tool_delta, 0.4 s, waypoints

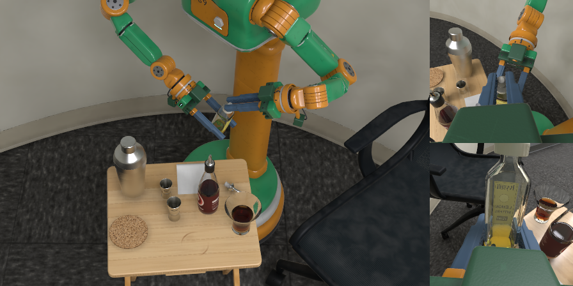R 74 1436 1183, 73 45 -51, -60 7 -80, 39. L 81 1320 1168, -82 48 30, 24 -18 95, 12. Camera 2267, 2 78 62, 100 -3 0

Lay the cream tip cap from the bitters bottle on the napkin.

R500500500500500500461 L524500476500500500488
